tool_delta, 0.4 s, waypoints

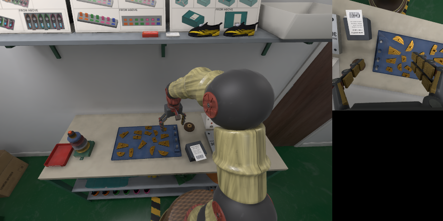R 41 664 514, 1 100 -1, -96 0 -30, 121. Base. Camera 950, 0 71 70, 100 0 0

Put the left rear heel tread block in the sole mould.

R429535555500500502442 B500500500
